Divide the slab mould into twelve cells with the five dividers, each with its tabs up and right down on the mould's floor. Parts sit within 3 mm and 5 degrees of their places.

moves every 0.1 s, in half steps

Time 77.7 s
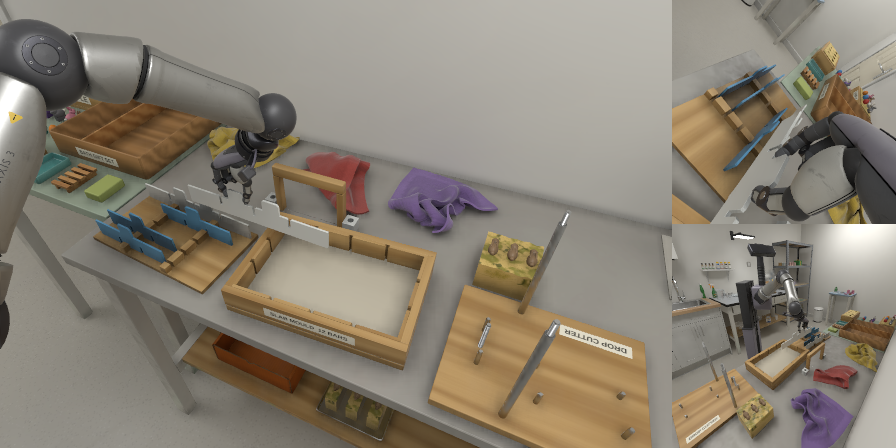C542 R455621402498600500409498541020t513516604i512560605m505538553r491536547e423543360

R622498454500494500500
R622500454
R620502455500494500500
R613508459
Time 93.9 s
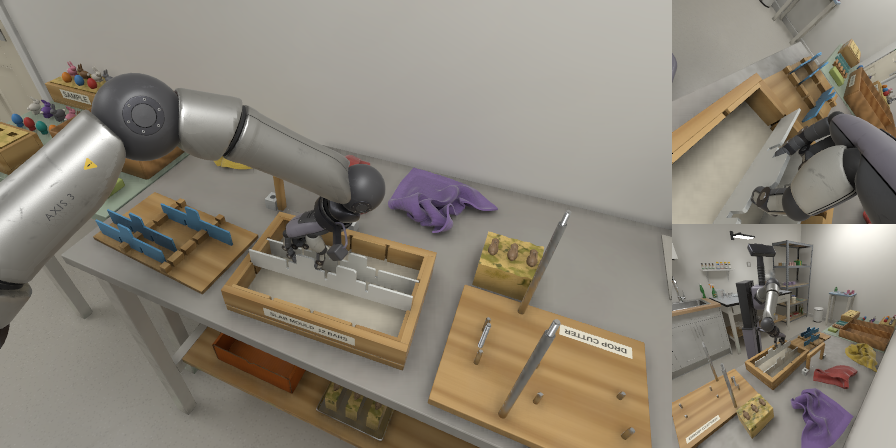C542 R485636375501600499408501539020t512516604i513560605m505538553r491536547e447553352

R497498499
hold
R497498499
R497506499
R497516499
R497528499e514516496
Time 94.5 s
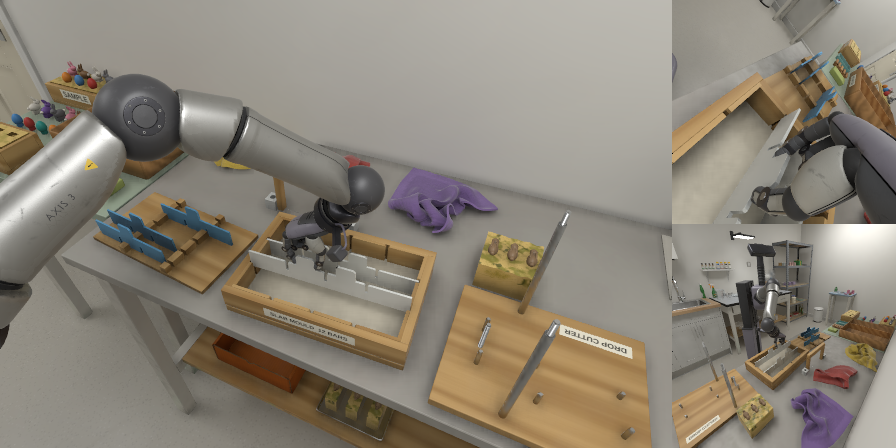C542 R485637375501600499408501539020t512516604i513560605m505538553r491536547e448554352

R497532499
R496530498
R496526498t501508499i501491498
R496518498t500503500i500497500
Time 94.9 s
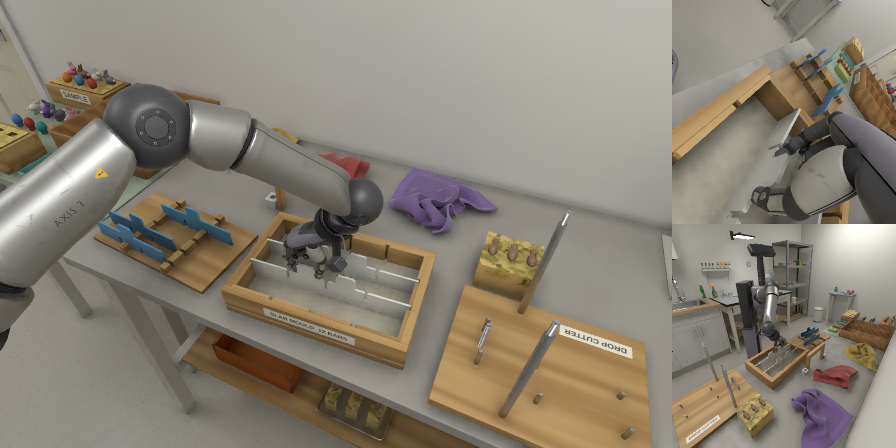C542 R485642375501600499408501539020t512516604i513560605m505538553r491536547e449556351

R497510499t500499500i500501500
Rt500498500i500502500
Rt500497500i500503500
Rt500496500i500504500
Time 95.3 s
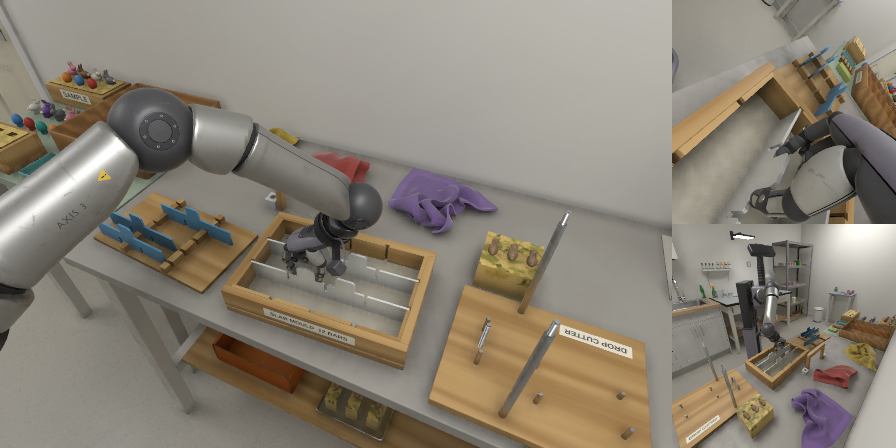C542 R485644375501600499408501539025t512513605i513563605m505538553r491536547e450557352

R497500499501500502500t500495500i500508500m500499504r500499504
Ri500506500m500498506r500498505
Rt501498500m500498506r500498506
R499496498m500500505r500499505
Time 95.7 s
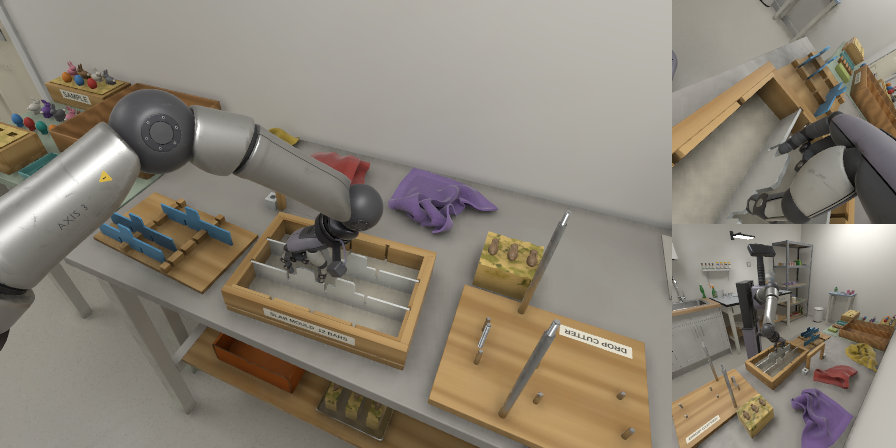C542 R485644375500600499408500539031t512509605i513569605m505536559r491534552e450557351

R499482498m500501504
R497466499r500500502
R488440503m500500502
R472424508r500500501
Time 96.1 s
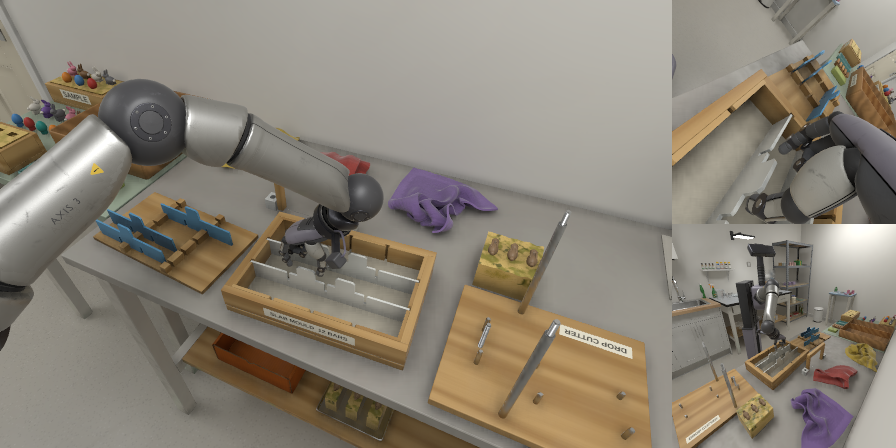C542 R484638375500600499408500539032t513509605i513569605m505537562r491534555e448555351

R440430517500502500500
R408452530e430436512
R385476537500504500500e424442513
R375490541500504500500e421450513
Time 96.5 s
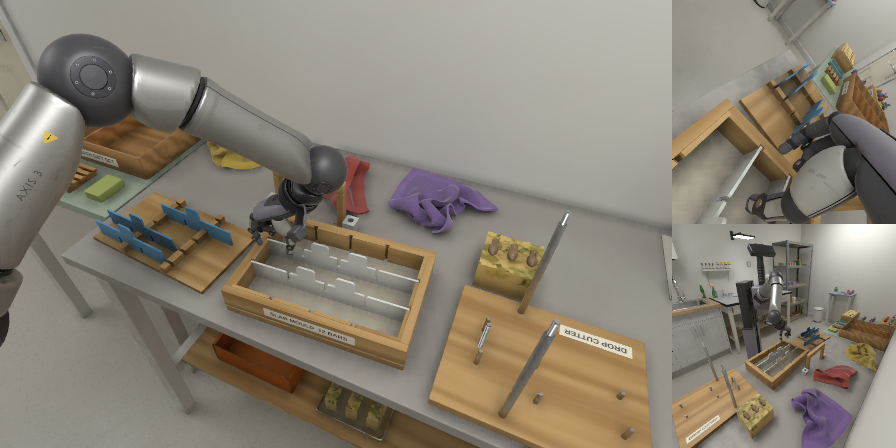C542 R469630380500600499408501540031t513509605i513569605m505536562r491534555e437544353

R374496539500504500500e420458511
R374498539500504500500
R374498539500504500500
R374498539500504500500
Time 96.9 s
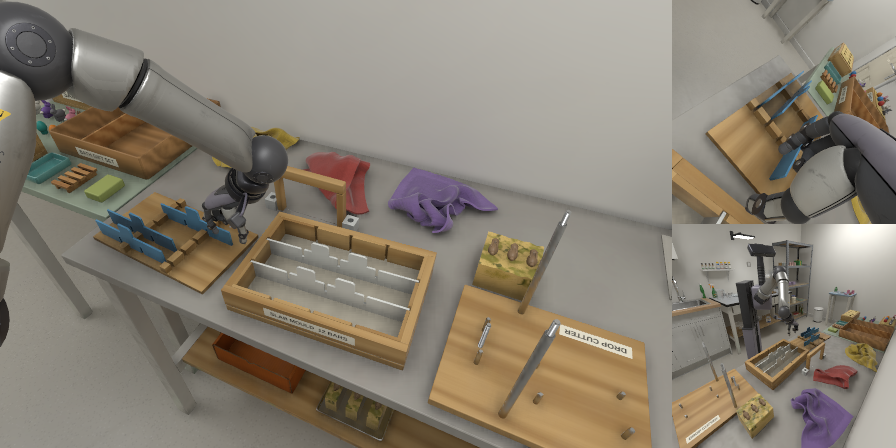C542 R448630387501600499409501543031t513509605i513569605m505536562r491534555e423537355

R372498540501504502500
R372498540501504502500
R372498540501504502500e429482494
R374498539500504500500e432486492
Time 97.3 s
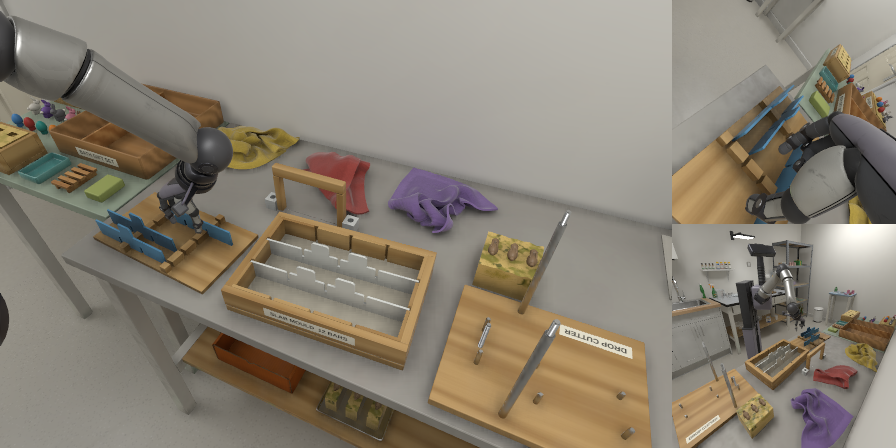C542 R426630394500600499411500545031t513509605i513569605m505536562r491534555e409534355

R374498539500504500500
R374498539500504500500
R374500539501504502500
R377504540501504502500
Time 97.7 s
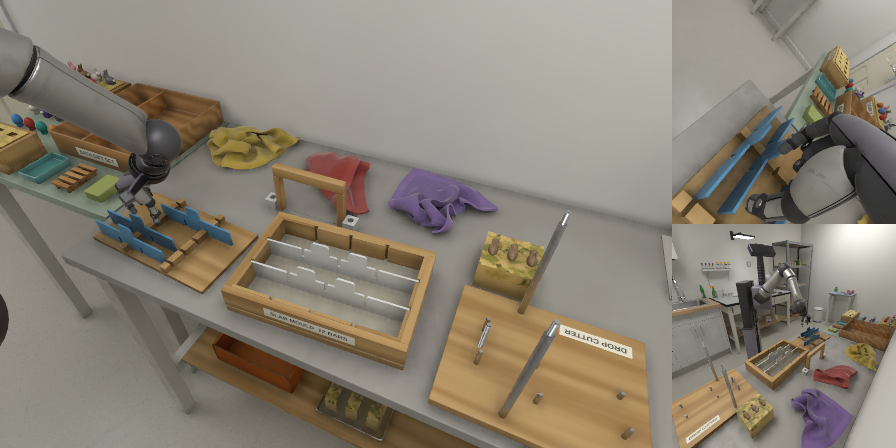C542 R404630401500600499412501547031t513509605i513569605m505536562r491534555e397532354

R391520536
R410536529
R442546516502502499500
R469544507
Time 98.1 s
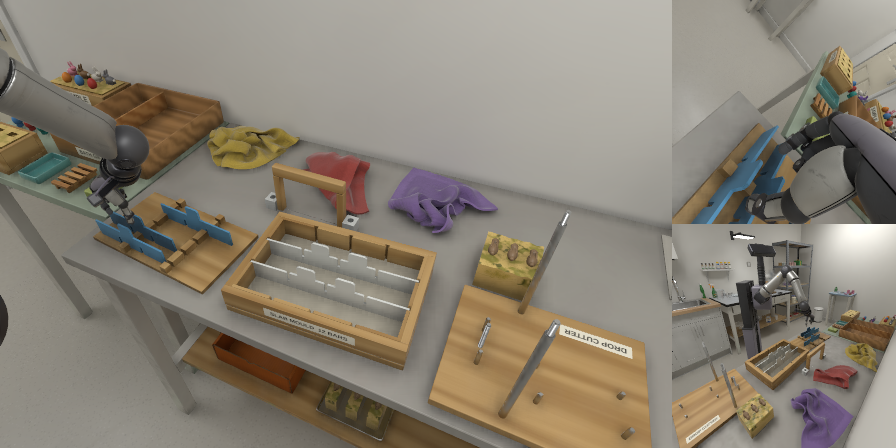C542 R390636406500600499412501548031t513509605i513569605m505536562r491534555e388536355

R489530502
R497514499501500502500
hold
hold
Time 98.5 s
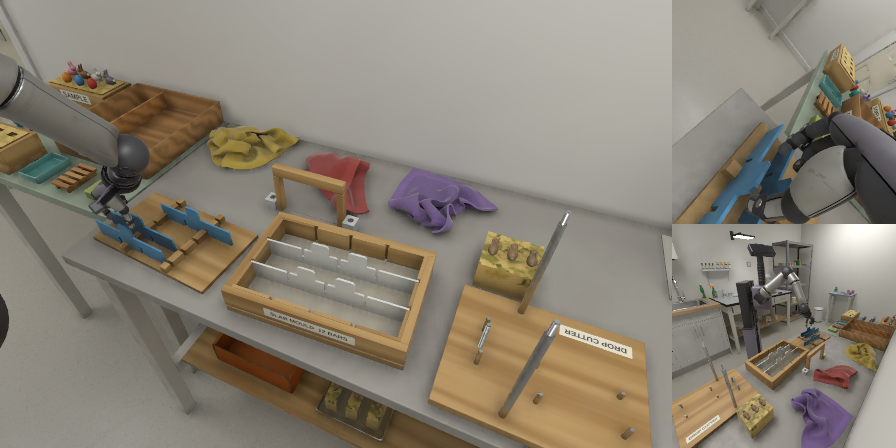C542 R390639406500600500412500548031t513509605i513569605m505536562r491534555e389538357

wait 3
R500498496
hold
hold
R499498498
hold
hold
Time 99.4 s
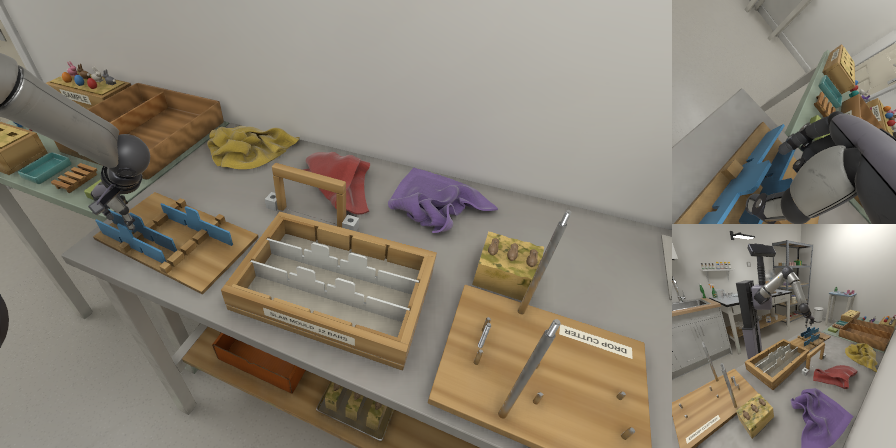C542 R390639406500600500412500548031t513509605i513569605m505536562r491534555e389538357

R499508498
R500520500501502497500
R498528501
R497530499t500504500i500496500
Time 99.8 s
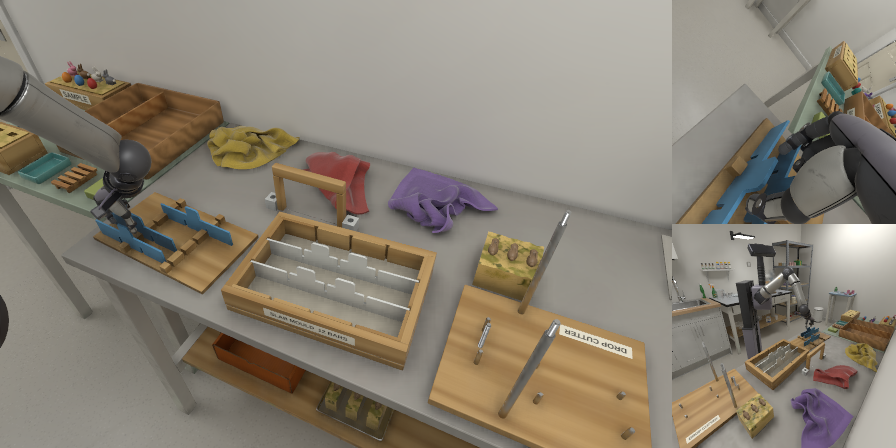C542 R390642406501600500413500549031t513509605i513569605m505536562r491534555e389539358

R497524499t500505500i500495500
R499518498t500505500i500495500
Rt500504500i500495500
Rt500504500i500495500
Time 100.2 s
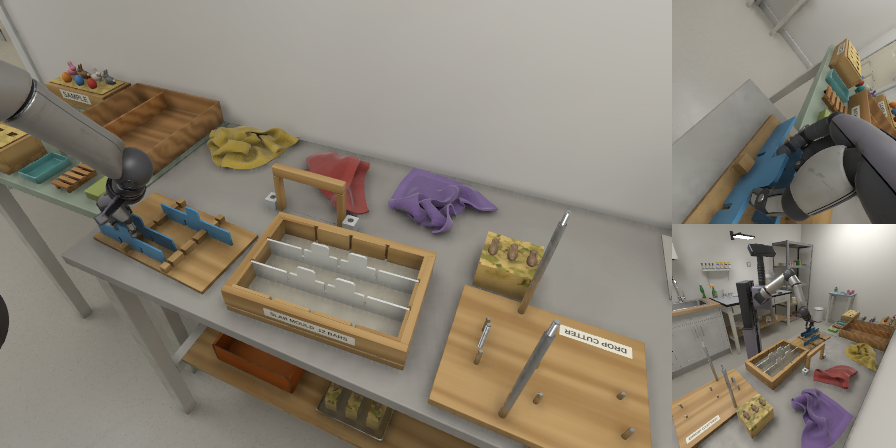C542 R390645406501600500413501549023t513514605i513563606m505536562r491534555e389541360

Rt500504500i500494500
Rt500504500i500494500
Rt500504499i500495499
R499496498t500510498i501490497m500500498r500500498
R499482498t501513497i502488496m500500497
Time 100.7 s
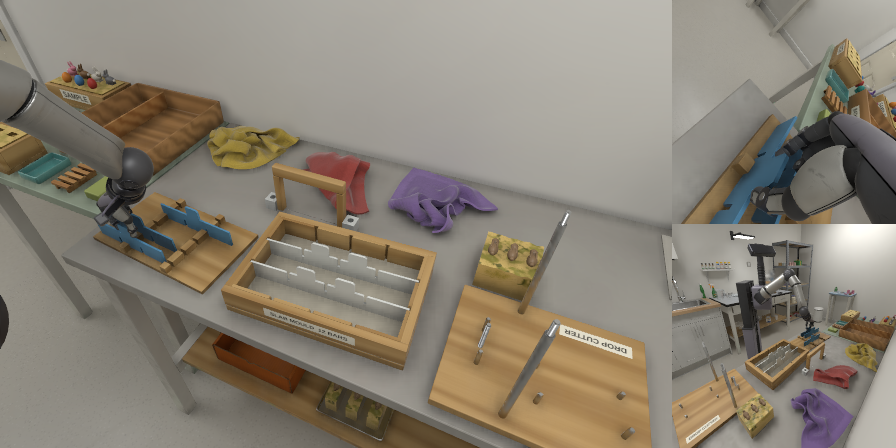C542 R390645406501600500413501549020t512516604i512560605m505537561r491534555e389542360

R499462498i502489498r500500497
R501430497i501489498m500500497
R506404494500502500500m500500497r500500498
R529392490500510500500t501511498r500500498
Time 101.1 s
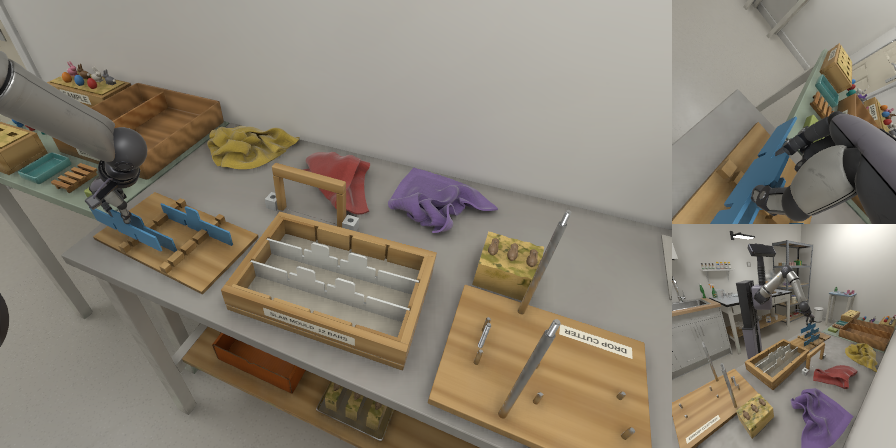C542 R390633406501600500413500549019t513517604i512560605m505537558r491534552e388536355

R559396481500520500500t501510498m500500497r500500498
R593426472498532501500r500500498
R615456466498540501500m500500498r500501498
R629482462498544501500m500500498r500501498e557478486
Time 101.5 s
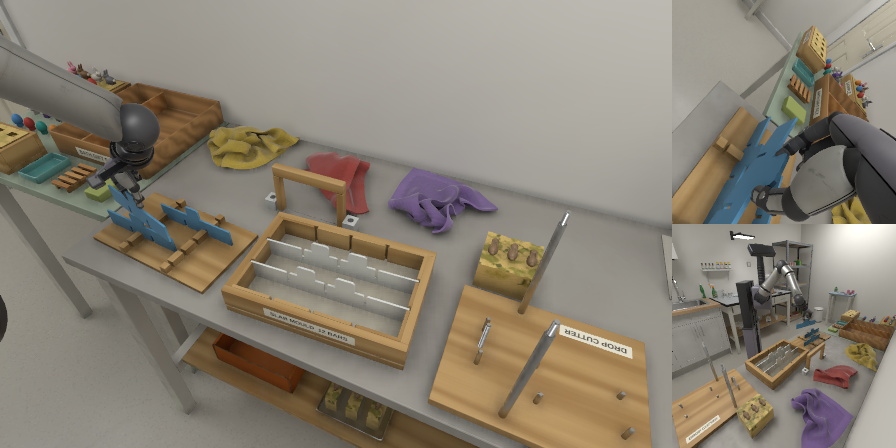C542 R406621402500600500424500565019t513516604i512560605m505537555r491534549e391528347

R633494461497544499500i502489498r500501498
R635498460497544499500
R635500460499544498500t500510499m500501499r500501499
R632498460499544498500
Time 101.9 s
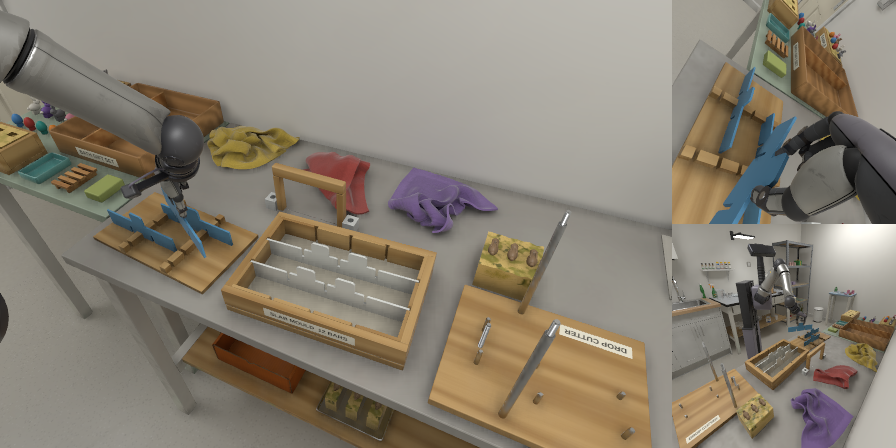C542 R430621395500600499443501582020t513516604i513560605m505537553r491535548e401526347

R632498460499544498500
R633498461499546498500
R633500461499546498500
R633500461499546498500e567512502
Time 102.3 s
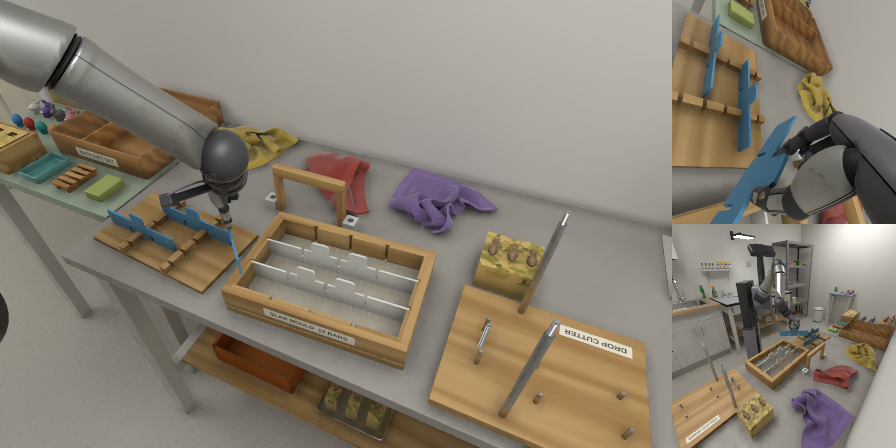C542 R453621389499600498468501595020t513516605i513560605m505538553r491536547e412527348

R633498461499544498500e568516501
R634498459499544498500e568520501
R634498459497544499500e565524503
R633498461497546499500e565528503
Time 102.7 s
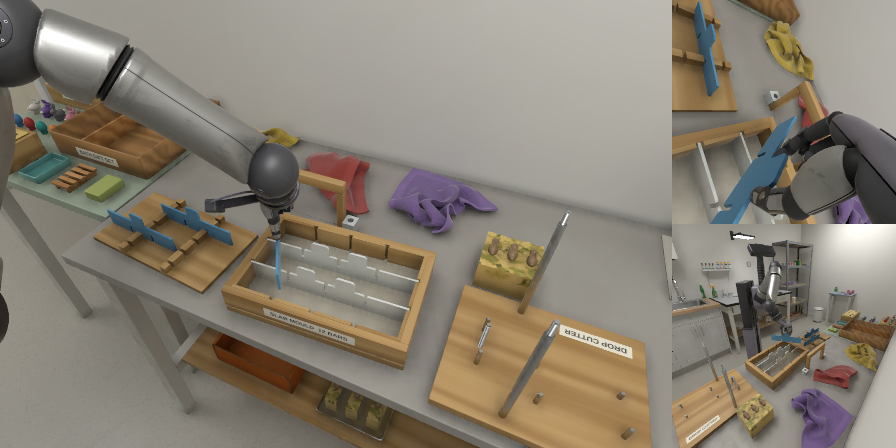C542 R476621382499600498493502600020t513516605i513559605m505538553r491536547e423530348

R633498461499546498500
R633498461498546497500
R632500460498544497500
R627502463498542497500
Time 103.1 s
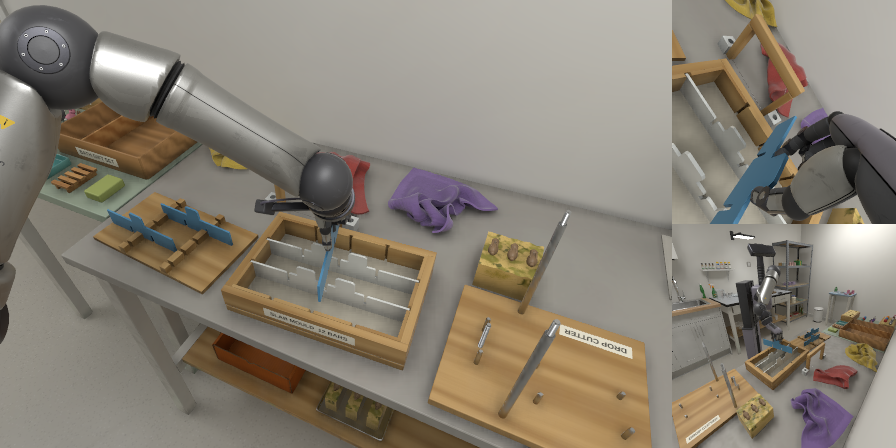C542 R500621375499600497520504598020t512516605i513560605m505538553r491536547e434536348

R615508466499538498500
R585518474499530498500
R553524484499520498500
R524518493
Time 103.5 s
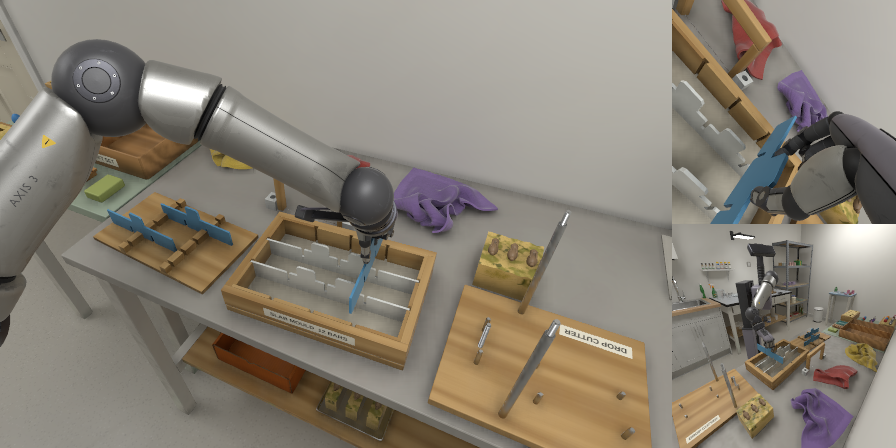C542 R514625371498600496536504593020t512516605i513560605m505538553r491536547e443544348

R508508498
hold
hold
hold
Rt501511498i501490498r500501499
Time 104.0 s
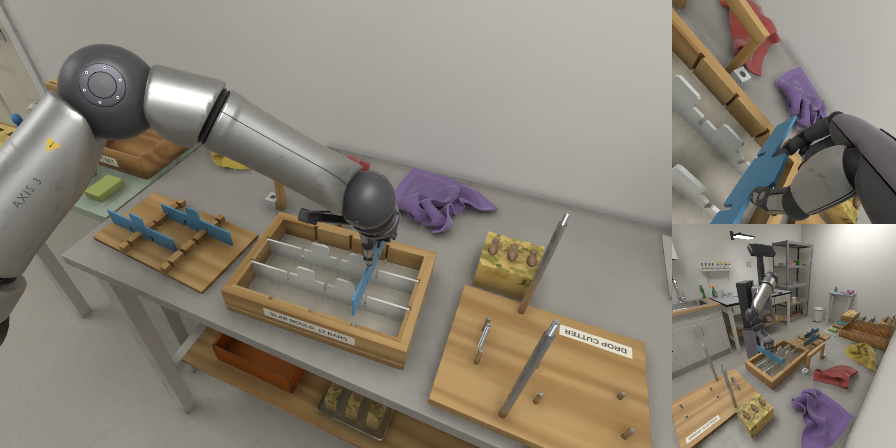C542 R515625371499600496537504593020t512516605i513560605m505538553r491536547e444545348

hold
R496498500
hold
hold
hold
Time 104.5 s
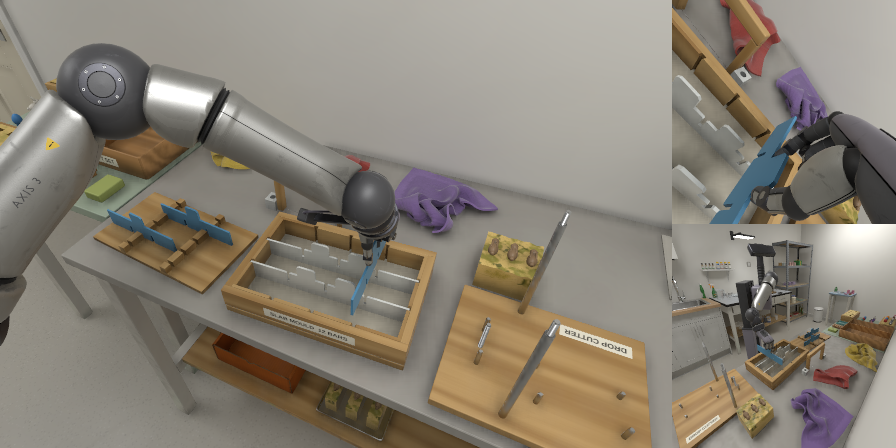C542 R515625371499600496537504593020t513516605i513560605m505538553r491537547e444545348

R499510503
R501520506501502502500e515510493
R501528506
R500528504499500503500
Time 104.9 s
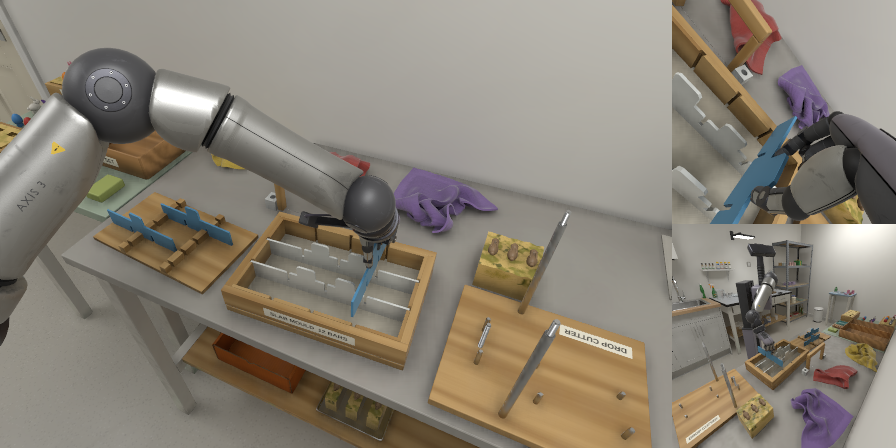C542 R515628372498600496538504593020t513516605i513560605m505538553r491537547e446546348

R498522501
R497518499
R498512501498500501500
R499510503
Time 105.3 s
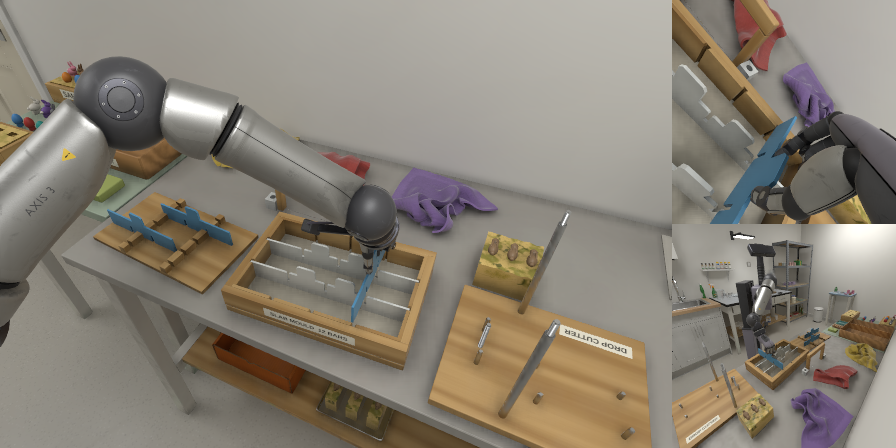C542 R515632372497600495537505593020t513516605i513560605m505538553r491537547e447548348

R500508504500500500500
R500506504502500499500
R498506501505500497500
R496504498507500496500
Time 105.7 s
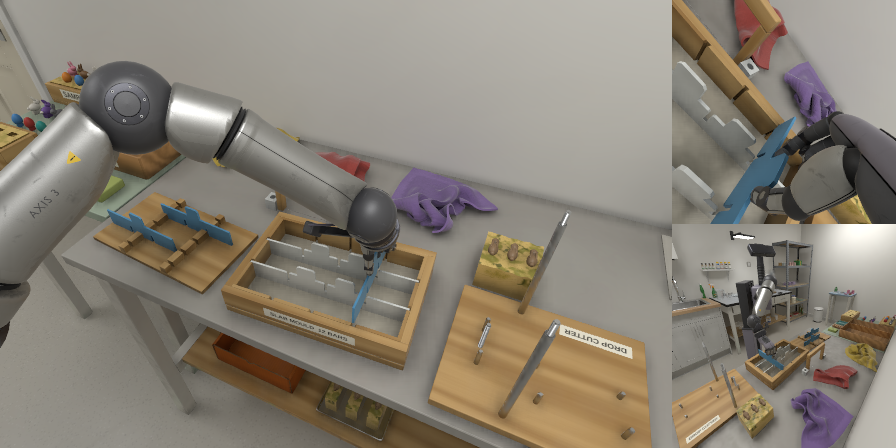C542 R515634373497600496537505593020t513516605i513560605m505538553r491537547e448549348

R495506496507500496500
R497506495508500498500
R497506495
R497504495
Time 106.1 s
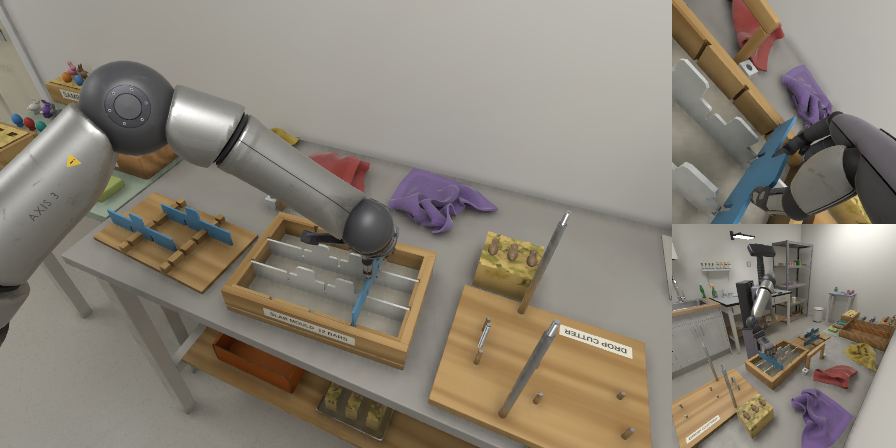C542 R515635372499600500537500593020t513516605i513560605m505538553r491537547e449548346

R496502498
hold
hold
hold
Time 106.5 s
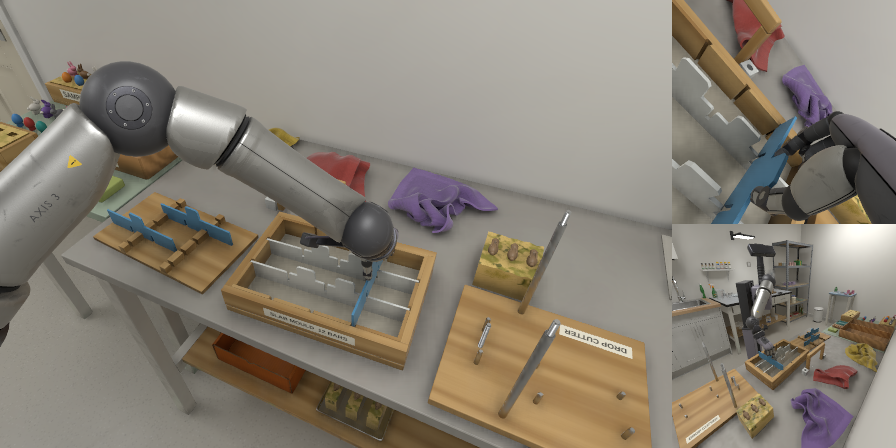C542 R515635372499600501537500593020t513516605i513560605m505538553r491537547e449548346

R499508498
R499518498
R499528498
R499532498
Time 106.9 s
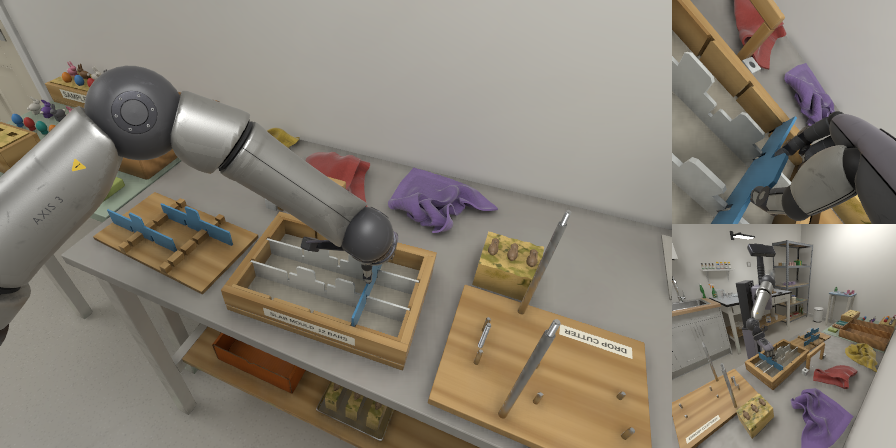C542 R515638372499600501537500593020t513516605i513560605m505538553r491537547e450549346

R499530498500500500500
R499526498t501509499i501492499
R498518501501500502500t500503500i500497500
R498510501t500499500i500501500
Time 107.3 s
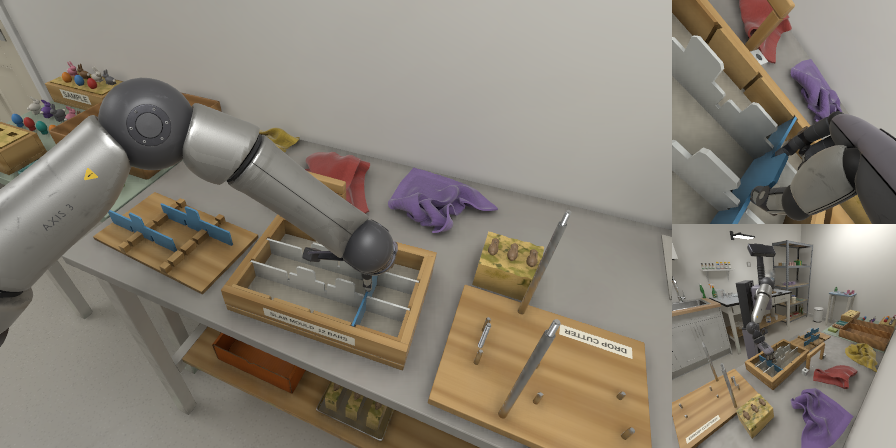C542 R515643372499600501537500593021t513516605i512560606m505538553r491537547e453552345

Rt500498500i500502500
Rt500497500i500503500
Rt500496500i500504500
Rt500494500i500508500m500499504r500499504
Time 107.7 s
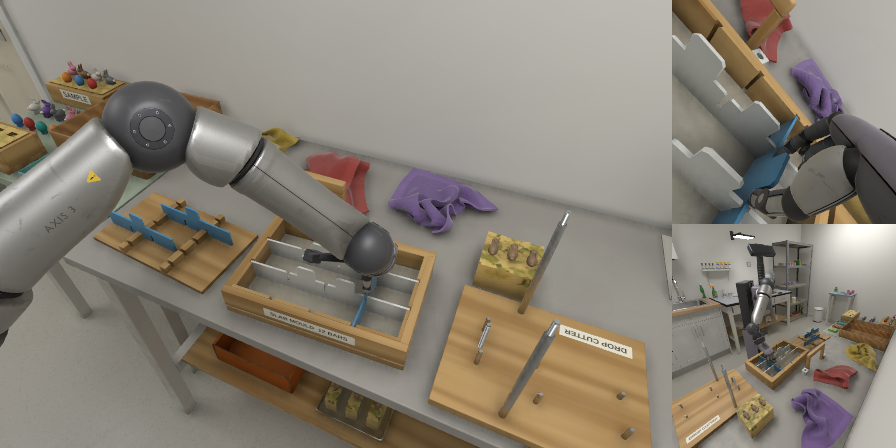C542 R515644372498600501537500593025t512513605i512563606m505538553r491537547e453553345

Rt500496500m500499506r500497505
Rm500499506r500498506
R499496498m500500505r500499505
R499482498r500500504
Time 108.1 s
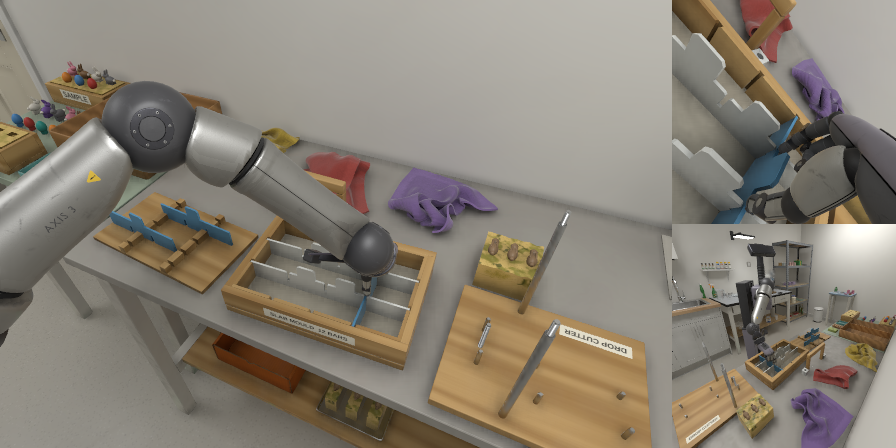C542 R515644372498600501537500593032t512509605i512570606m505536560r491534553e453553345

R496464500m500500502
R484438505500496500500
R467422511500490500500i500499500m500500501e460450503
R434430522500478500500
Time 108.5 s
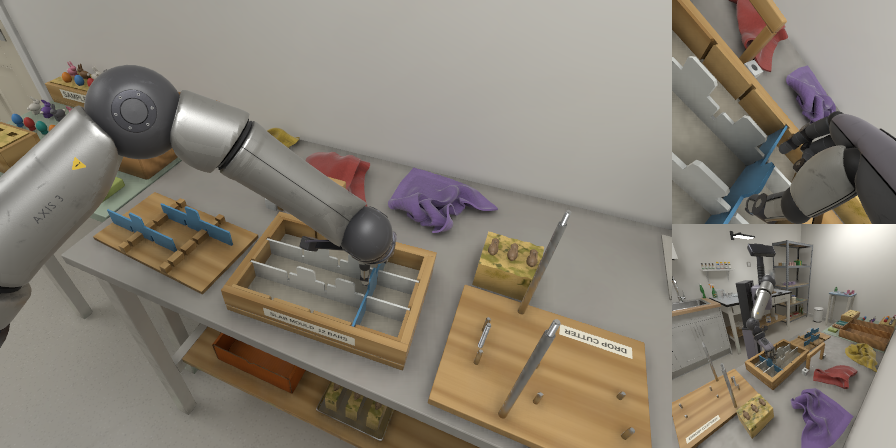C542 R513635372498600501535500594032t512508605i512570606m505536562r491534555e449548346

R401454534500468500500
R379480540499460498500
R371492545501456497500
R369498546502456499500
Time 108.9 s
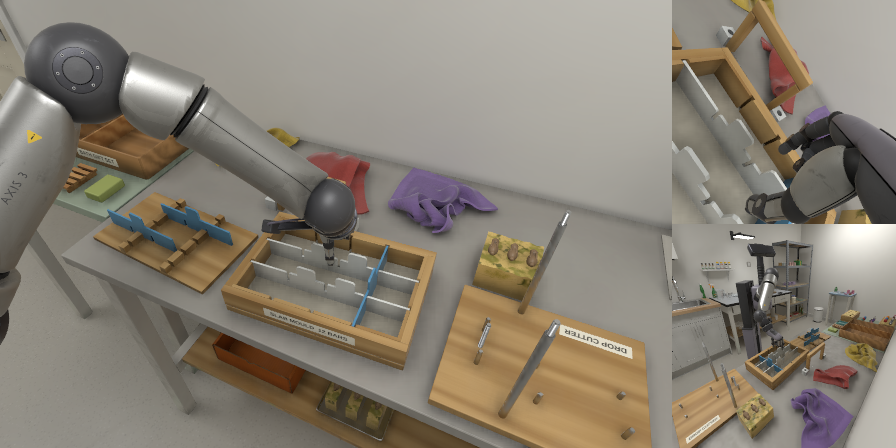C542 R495630379499600501515500599032t512508605i512569606m505536562r491534555e439539348

R369498546500456500500e449468505
R368500545500456500500
R368498545500456500500
R368500545500456500500
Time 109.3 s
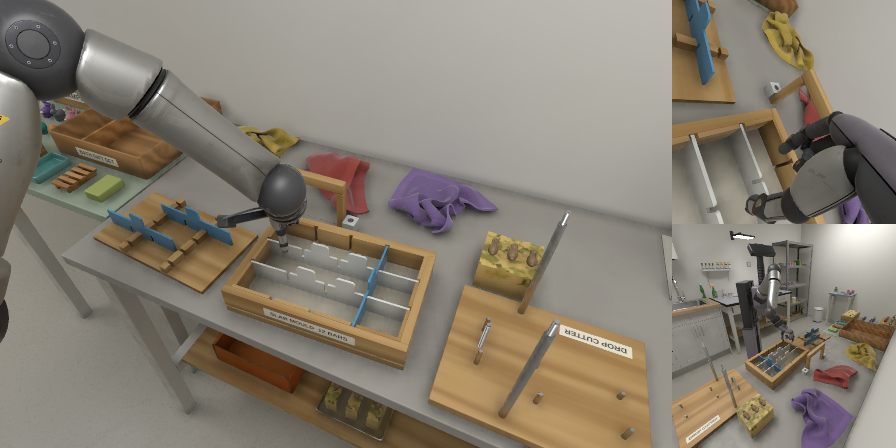C542 R473630387500600501489499599032t512508605i512569606m505536562r491534555e429533349

R368500545500456500500
R368500545500456500500
R368500545500456500500e449490508
R370498544500456500500e449494508
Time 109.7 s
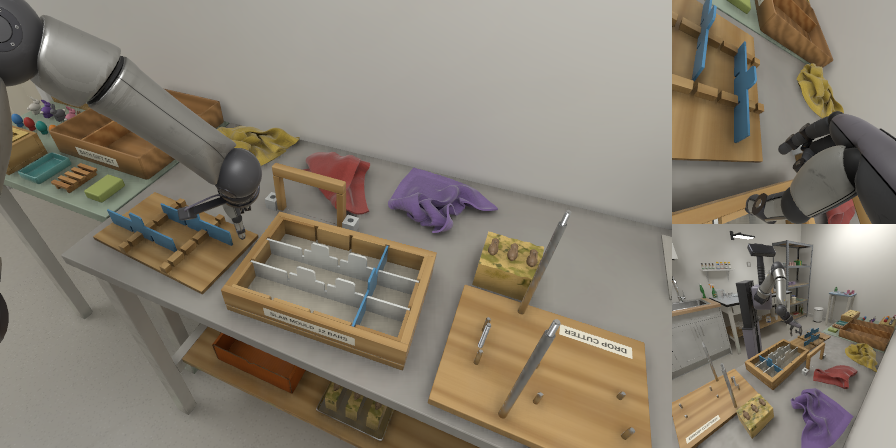C542 R451630395500600501463499593032t512508605i512569606m505536562r491534555e419531351

R370498544500456500500e449498508
R371498545500456500500e446502512
R369498546500456500500
R368500545500456500500
